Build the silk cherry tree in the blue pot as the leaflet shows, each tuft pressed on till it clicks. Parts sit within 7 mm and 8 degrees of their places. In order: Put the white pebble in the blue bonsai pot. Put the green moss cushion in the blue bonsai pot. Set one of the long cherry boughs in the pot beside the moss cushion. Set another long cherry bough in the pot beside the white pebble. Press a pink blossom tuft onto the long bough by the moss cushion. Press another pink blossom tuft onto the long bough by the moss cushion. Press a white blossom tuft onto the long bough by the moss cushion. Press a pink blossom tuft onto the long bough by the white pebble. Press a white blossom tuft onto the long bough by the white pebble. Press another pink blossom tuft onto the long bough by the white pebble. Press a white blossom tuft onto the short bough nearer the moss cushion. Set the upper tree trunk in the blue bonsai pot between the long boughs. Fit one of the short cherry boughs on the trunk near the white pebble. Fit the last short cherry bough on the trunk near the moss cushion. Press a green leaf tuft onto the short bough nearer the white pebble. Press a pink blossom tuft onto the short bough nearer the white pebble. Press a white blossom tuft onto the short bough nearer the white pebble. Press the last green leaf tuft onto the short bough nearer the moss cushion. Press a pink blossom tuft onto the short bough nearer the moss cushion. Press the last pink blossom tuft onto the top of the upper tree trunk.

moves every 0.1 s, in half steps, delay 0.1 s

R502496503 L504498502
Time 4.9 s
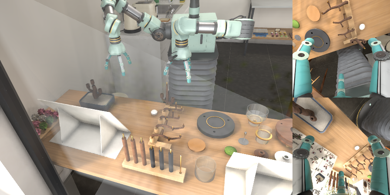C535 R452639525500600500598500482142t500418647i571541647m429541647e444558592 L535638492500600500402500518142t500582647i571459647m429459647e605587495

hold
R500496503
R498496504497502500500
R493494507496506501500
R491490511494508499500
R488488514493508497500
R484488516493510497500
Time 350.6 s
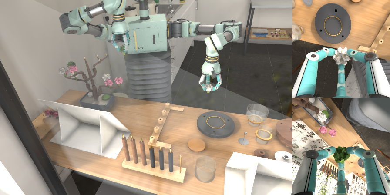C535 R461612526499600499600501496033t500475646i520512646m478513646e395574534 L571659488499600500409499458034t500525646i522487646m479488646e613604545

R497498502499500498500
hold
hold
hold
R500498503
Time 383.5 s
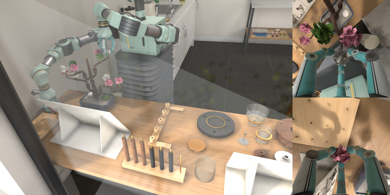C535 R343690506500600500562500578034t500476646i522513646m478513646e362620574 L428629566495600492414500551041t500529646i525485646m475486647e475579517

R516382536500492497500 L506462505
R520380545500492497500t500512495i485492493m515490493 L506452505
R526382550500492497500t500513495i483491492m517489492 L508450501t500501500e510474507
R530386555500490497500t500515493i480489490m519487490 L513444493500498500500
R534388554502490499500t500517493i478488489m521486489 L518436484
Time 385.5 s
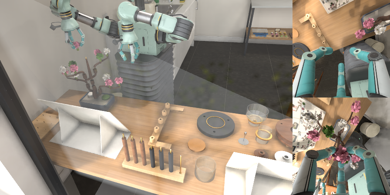C535 R396606540505600502536496593034t500476646i521513646m477513646e363568599 L474623510499600497402499520051t500533646i529484646m471483647e540582494

R540508491 L576526404502482499500
R519512496499498498500 L576528404502484499500
R507510500 L575528405502484499500
L576528406502488499500
L574526408500490500500
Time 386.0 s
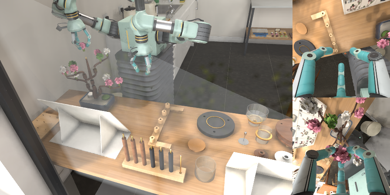C535 R402608538505600502534496594034t500476646i521513646m477513646e364568596 L490629490499600499400499508051t500533646i529484646m471483647e557587495

L568522417500492500500
L558520426
L542514445
L529510462
L516504481
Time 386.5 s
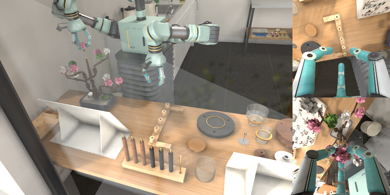C535 R402608538506600502534496594034t500476646i521513646m477513646e364569596 L504635473499600500400499503051t500533646i529484646m471483647e568591498

hold
hold
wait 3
R500500503 L498496504
R498500504 L496496505
hold
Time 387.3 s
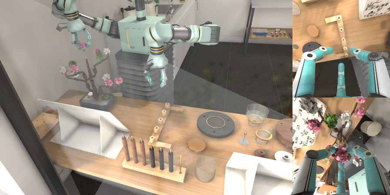C535 R401608538506600502534496594034t500476646i521513646m477513646e364569596 L505635471499600500400499503051t500533646i529484646m471483647e569591498

hold
hold
hold
R503512500
R504524499503498500500
R504532499
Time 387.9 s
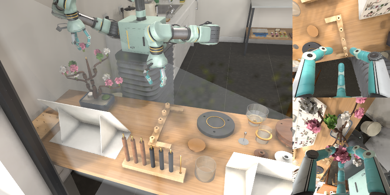C535 R401609538506600502534496594034t500476646i521513646m477513646e363569596 L505635471499600500400499503051t500533646i529484646m471483647e568591498

R503530500m521485488
R501526502
R501522502
R501518504
R501516504
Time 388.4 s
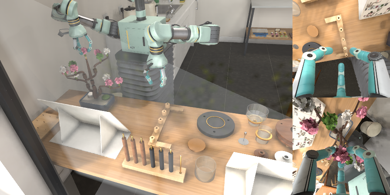C535 R402615538505600503534495594034t500475646i521513646m477513646e362573594 L504635471499600500400499503051t500533646i529484646m471483647e568591498

R500508503
hold
hold
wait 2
R501504502
R501512502
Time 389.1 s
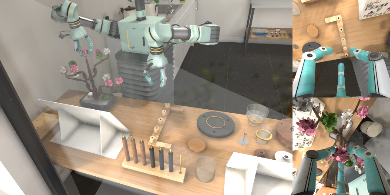C535 R402618538505600503534495594034t500475646i521512646m477513646e361575594 L504635471499600500400499503051t500533646i529484646m471483647e568591498

R501516502
R501516504
hold
hold
Ri481488490
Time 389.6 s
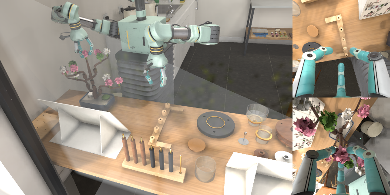C535 R402620538505600503534495594034t500475646i521512646m477512646e361576593 L505635471499600500400499503051t500533646i529484646m471483647e568591498

hold
hold
hold
Rt499513494i486491493m516489492
R498506501t500505498i495497498m506496498
R498504501t500499500i501500500m499500500
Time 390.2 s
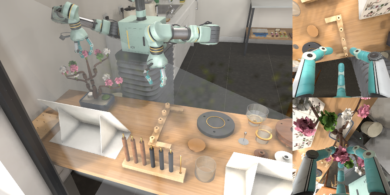C535 R402620538505600503534495594034t500475646i521512646m477512646e361576593 L505635471499600500400499503051t500533646i529484646m471483647e568591498

R498502501t500498500i502501500m499501500
R500500503t500497500i503501500m498501500
R500494503t500496500i503502500m497502500
R500476503t500494500i505503501m495503500
R500460503m497502500
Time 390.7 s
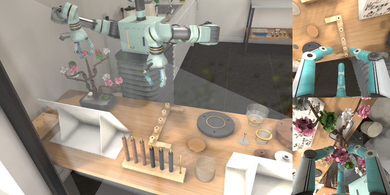C535 R402620538505600503534495594042t500471646i524514646m474514647e361576593 L504635471500600500400500503051t500533646i529484646m471483647e568591498

R498448504i503502501
R493442505i502501500m500501500
R486432508500502500500
R475424513498504501500
R452432522498508501500
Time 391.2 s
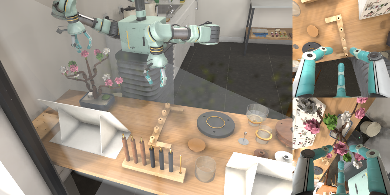C535 R400608538506600503534495594051t500466646i529517646m471517647e364567596 L505635471499600500400499503051t500533646i529484646m471483647e568591498

R428450530498510504500
R402476535498514504500
R386496540497518507500
R377510541499520506500
R377514541499518506500
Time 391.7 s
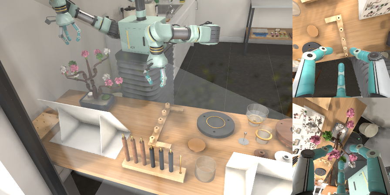C535 R384600544504600501542497591051t500466646i529517646m471517647e363565607 L505635471499600500400499503051t500533646i529484646m471483647e568591498

R388512539499514506500
R404508534499510506500
R427506525
R448504517
R471502511
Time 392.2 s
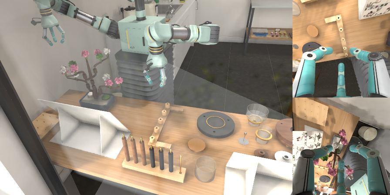C535 R359603551501600500552499586051t500466646i529517646m471517647e358568617 L504635471500600500400500503051t500533646i529484646m471483647e568591498

hold
hold
hold
hold
hold
R503496500
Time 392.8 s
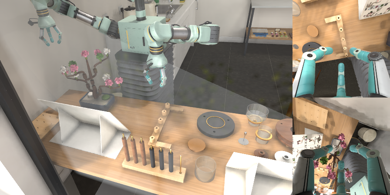C535 R355603552500600500552500586051t500466646i529517646m471517647e358568618 L504635471500600500400500503051t500533646i529484646m471483647e568591498

hold
hold
R504498502
hold
hold
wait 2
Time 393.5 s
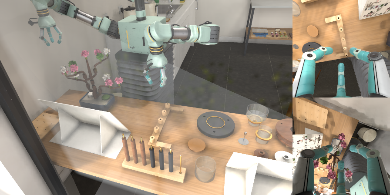C535 R356603552500600500552500586051t500466646i529517646m471517647e358568618 L504635471499600500400500503051t500533646i529484646m471483647e568591498

hold
hold
hold
hold
hold
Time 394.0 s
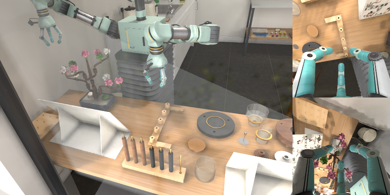C535 R356603552500600500552500586051t500466646i529517646m471517647e358568618 L504635471500600500400500503051t500533646i529484646m471483647e568591498

done
